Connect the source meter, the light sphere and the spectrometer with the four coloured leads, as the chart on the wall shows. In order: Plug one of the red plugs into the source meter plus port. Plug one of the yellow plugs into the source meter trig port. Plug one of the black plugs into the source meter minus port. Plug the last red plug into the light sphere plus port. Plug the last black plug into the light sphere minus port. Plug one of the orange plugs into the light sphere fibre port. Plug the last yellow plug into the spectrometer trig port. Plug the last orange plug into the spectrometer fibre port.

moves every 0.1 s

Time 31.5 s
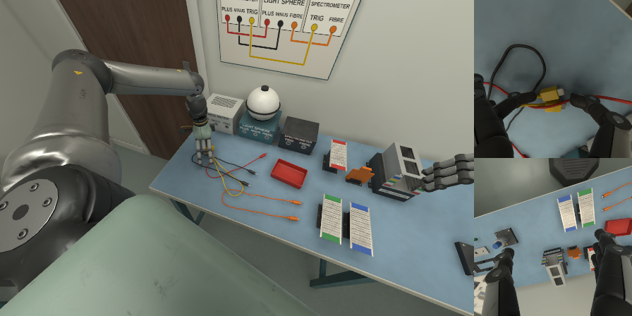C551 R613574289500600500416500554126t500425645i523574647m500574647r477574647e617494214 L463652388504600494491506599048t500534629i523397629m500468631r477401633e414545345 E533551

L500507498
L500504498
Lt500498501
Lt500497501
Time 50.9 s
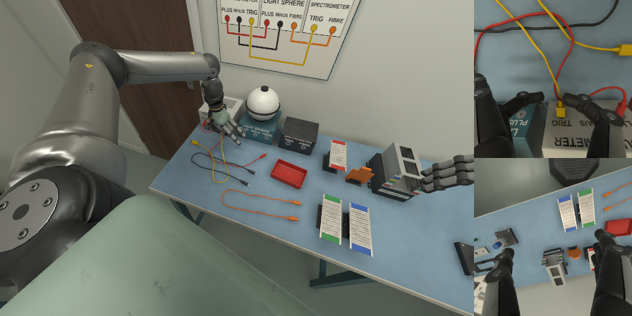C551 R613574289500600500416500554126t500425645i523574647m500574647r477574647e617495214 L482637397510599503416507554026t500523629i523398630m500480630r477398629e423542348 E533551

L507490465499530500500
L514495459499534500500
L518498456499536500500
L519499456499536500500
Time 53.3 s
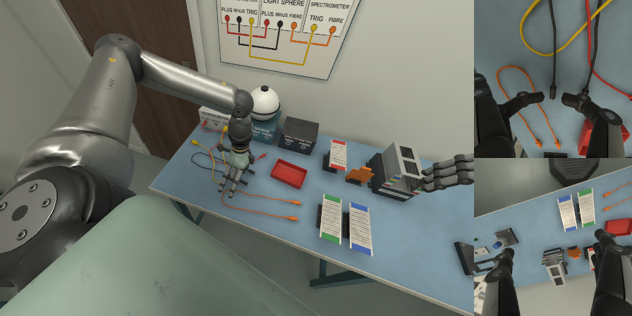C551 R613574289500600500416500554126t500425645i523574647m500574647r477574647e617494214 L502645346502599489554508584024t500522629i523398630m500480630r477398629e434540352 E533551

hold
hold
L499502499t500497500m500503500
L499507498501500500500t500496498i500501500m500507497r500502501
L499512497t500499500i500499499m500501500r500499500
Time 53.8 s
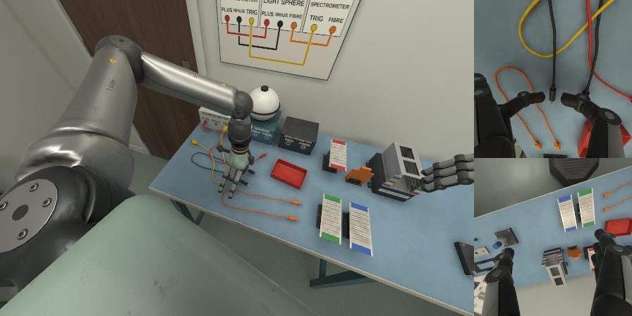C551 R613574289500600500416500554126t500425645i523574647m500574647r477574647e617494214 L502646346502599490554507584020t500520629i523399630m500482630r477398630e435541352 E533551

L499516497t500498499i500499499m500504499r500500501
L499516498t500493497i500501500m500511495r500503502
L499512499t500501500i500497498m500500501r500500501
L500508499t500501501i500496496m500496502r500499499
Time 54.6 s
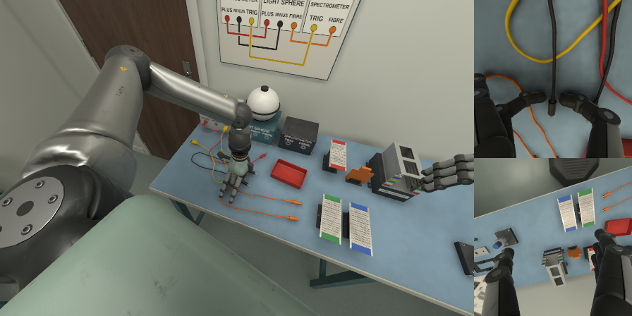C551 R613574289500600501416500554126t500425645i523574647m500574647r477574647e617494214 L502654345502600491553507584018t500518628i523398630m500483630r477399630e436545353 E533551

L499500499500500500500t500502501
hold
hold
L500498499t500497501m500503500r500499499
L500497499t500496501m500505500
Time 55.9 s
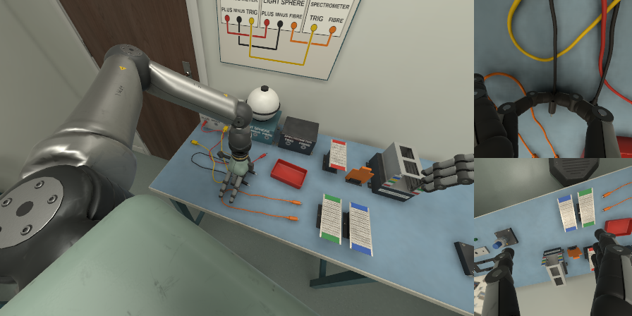C551 R613574289500600500416500554126t500425645i523574647m500574647r477574647e617494214 L502653345502600491553507584001t500511630i523398629m500492631r477399631e436545352 E533551

Lt500498497i500505505m500505496r500501501
Li500506505r500503503
L500499499t500497498i500506505m500506497r500504503
L500494499t500496498i500505504
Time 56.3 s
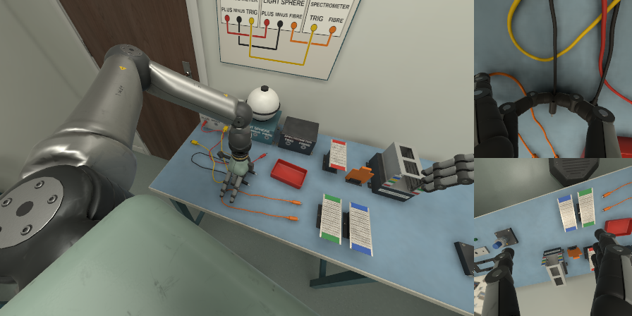C551 R613574289500600500416500554126t500425645i523574647m500574647r477574647e617494214 L502653345502600491553507584001t500511629i523403634m500493630r477403634e436545352 E533551

L499487500500499500500i500506504m500507497r500503502
L497475502500495500500t500495498m500508496r500505504
L496465505501489501500t500495497i500505503m500509495r500506504e490481497
L494459508501483502500t500494497i500506504r500506504e491478495
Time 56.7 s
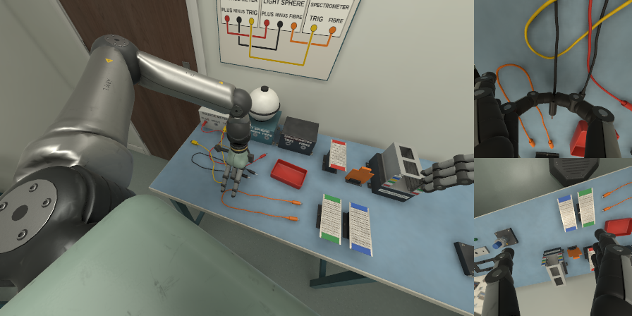C551 R613574289500600500416500554126t500425645i523574647m500574647r477574647e617495214 L501642347503600492543506590000t500511629i523409638m500493631r477409638e433540351 E533551

L492458511501478503500i500507504m500510494r500503502
L490466513501477503500t500493496i500506504m500511493r500504503
L487476517500478502500i500505503m500512493r500505503
L478488525500477503500t500492495i500505502m500512492r500504502
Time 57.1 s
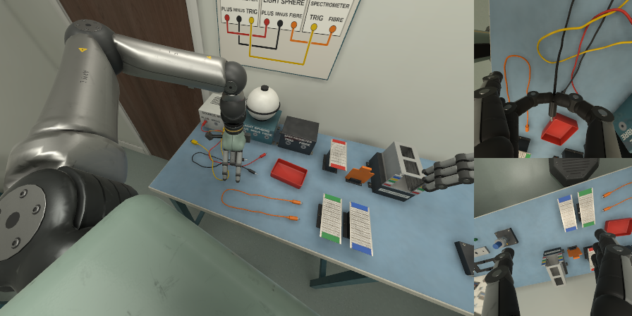C551 R613573289500600501416500554126t500425645i523574647m500574647r477574647e617494214 L496628354502600493510507599000t500511629i523416643m500493631r477414641e426533349 E533551

L471495533500475503500e485492494
L464499540500470503500i500503501r500503501e486494494
L461499544500467504500i500503501r500505502e486501495
L459500546499467504500e490505497
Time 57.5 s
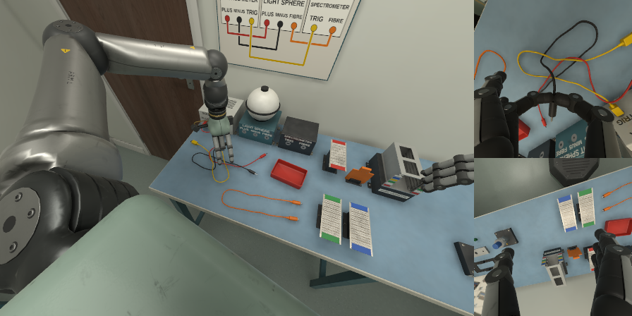C551 R613574289500600500416500554126t500425645i523574647m500574647r477574647e617494214 L480628373500600492463507593000t500511629i523421644m500493631r477418643e419533346 E533551

L461500545499468504500i500502501r500505502e495505499
L464500540499470504500e500504501
L469501535499473503500e505504503
L478505528499477502500e510505505
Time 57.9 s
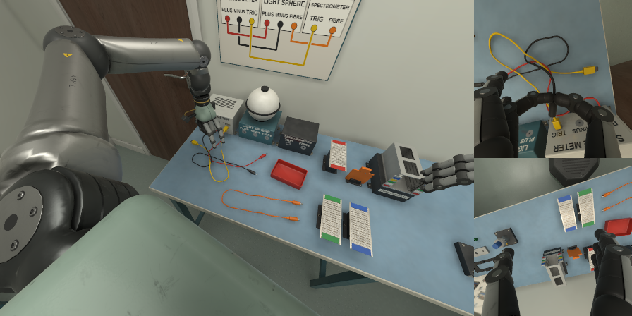C551 R613574289500600500416500554126t500425645i523574647m500574647r477574647e617495214 L465629390500599489427508568000t500511629i523422645m500493631r477422644e417535345 E533551

L487511522499480502500
L496521519499480502500
L503528518499481502500
L507526519500485501500
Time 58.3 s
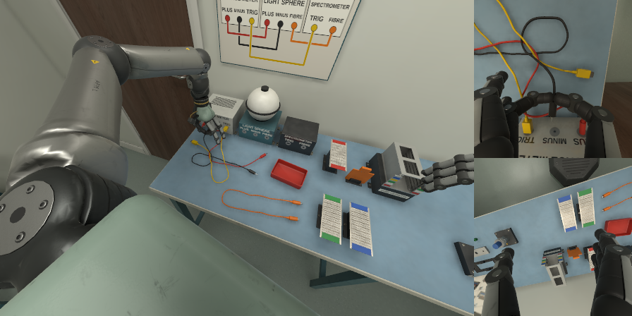C551 R613574289500600500416500554126t500425645i523574647m500574647r477574647e617494214 L464639399501599486410507544000t500511629i523422645m500493631r477422645e425540349 E533551

L508517519500491500500
L506508513500495500500
L504502507
L502499503
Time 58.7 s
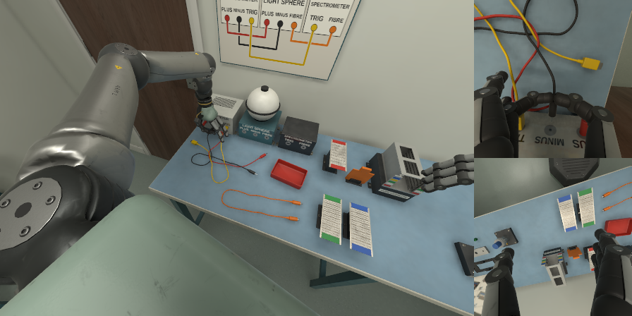C551 R613574289500600500416500554126t500425645i523574647m500574647r477574647e617494214 L466643405502599486408507538000t500511629i523422645m500493631r477422645e434544352 E533551

L500499501
hold
L500499499
hold
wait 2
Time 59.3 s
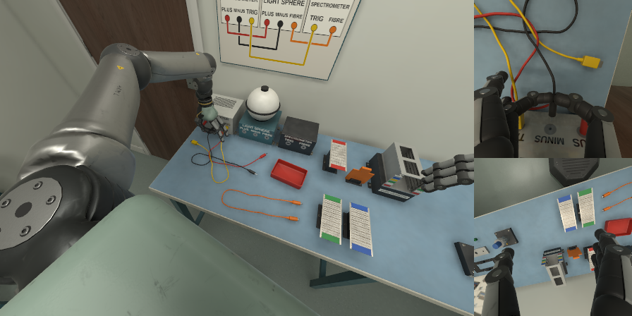C551 R613574289500600500416500554126t500425645i523574647m500574647r477574647e617494214 L466643405502599486408507538000t500511629i523422645m500493631r477422645e435544352 E533551

hold
hold
L500498498
hold
hold
L500499498
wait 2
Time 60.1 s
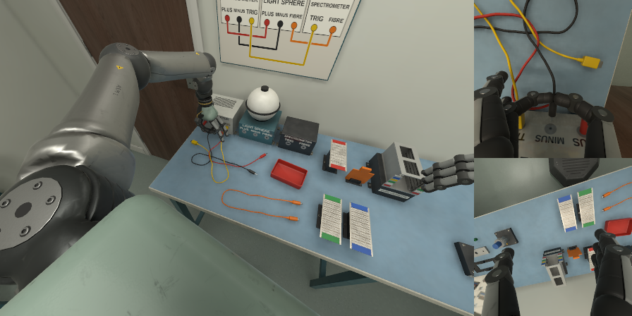C551 R613574289500600500416500554126t500425645i523574647m500574647r477574647e617494214 L466643405502599486408507538000t500511629i523422645m500493631r477422645e434544352 E533551

L502498502
L504498505
L505500507501499500500
L505502507
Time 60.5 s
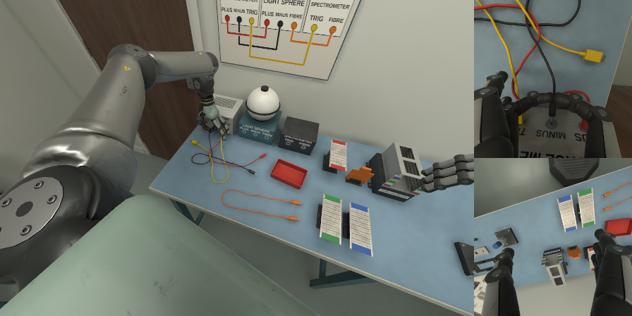C551 R613574289500600500416500554126t500425645i523574647m500574647r477574647e617494214 L467643407502599487408507537000t500511629i523422645m500493631r477422645e438545353 E533551

L503502505500500500500
L501501502
L500500500
L500499500
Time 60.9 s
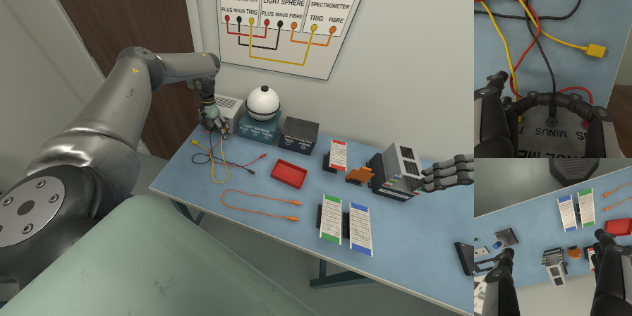C551 R613574289500600500416500554126t500425645i523574647m500574647r477574647e617494214 L468644409502599486407507537000t500511629i523422645m500493631r477422645e442546353 E533551

L501499501
L501500501
L501499501
L501498501
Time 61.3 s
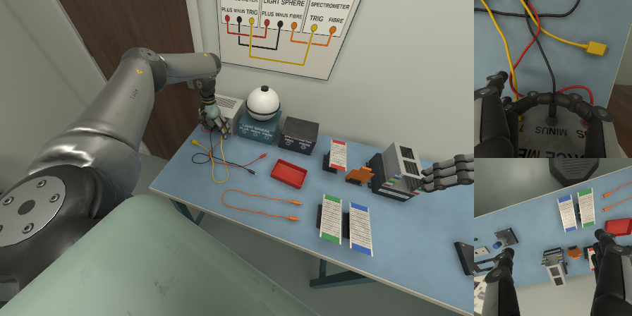C551 R613574289500600500416500554126t500425645i523574647m500574647r477574647e617494214 L469644410502599486408507537000t500511629i523422645m500493631r477422645e444547353 E533551

L501498501
hold
hold
hold
hold
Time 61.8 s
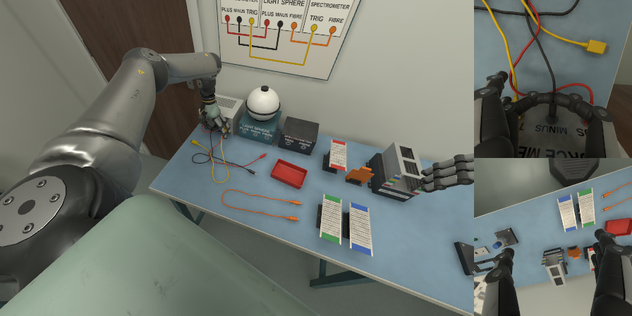C551 R613574289500600500416500554126t500425645i523574647m500574647r477574647e617494214 L469644411502599486408507537000t500511629i523422645m500493631r477422645e444547353 E533551

L501498499502500499500
L502497499504500498500
L502496501505500498500
L502496503504500498500
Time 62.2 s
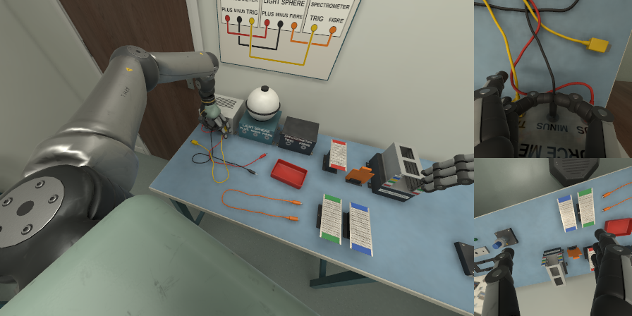C551 R613574289500600500416500554126t500425645i523574647m500574647r477574647e617494214 L469643411504600491408507538000t500511629i523422645m500493631r477422645e439546353 E533551

L503497505504500499500
L504498506503500499500
L505498507503500499500
L505498507
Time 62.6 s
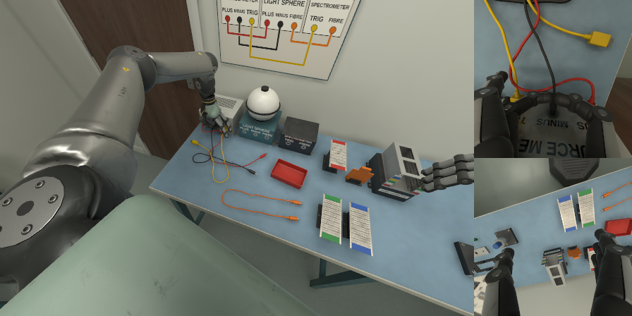C551 R613574289500600501416500554126t500425645i523574647m500574647r477574647e617494215 L470643413504600495408506538000t500511629i523422645m500493631r477422645e438546353 E533551

L503497505
hold
L503497505501500499500
hold
Lt500492495
L503497502t500497497i500494497m500507495r500494497
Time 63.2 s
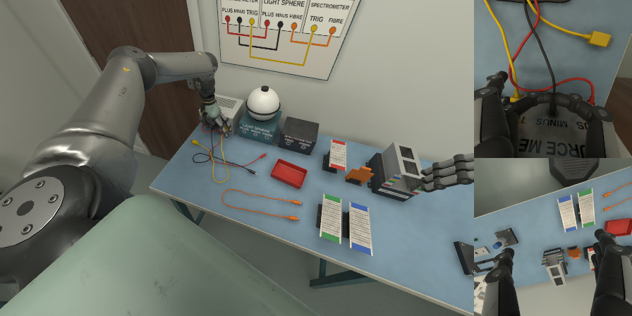C551 R613574289500600501416500554126t500425645i523574647m500574647r477574647e617495215 L470643413505600495408506538000t500511629i523422645m500493631r477422645e438546353 E533551

L502497500t500505499i500486492m500496498r500488494
Lt500510501i500481489m500488499r500482489
L501497499t500511501i500485490m500486500r500482488
L500495497t500511502i500489492r500486490
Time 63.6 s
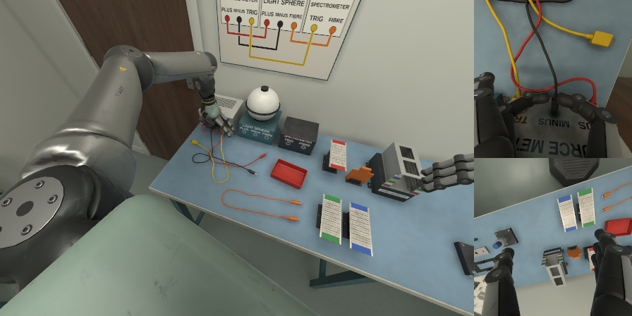C551 R613574289500600500416500554126t500425645i523574647m500574647r477574647e617494214 L470643413505600496408507538014t500517629i523405635m500485630r477406635e436545352 E533551

L497493493t500508500i500492494m500495501
L494490485500501500500t500502499r500496497
L493486479501502501500
L497485477501504504500e488489496
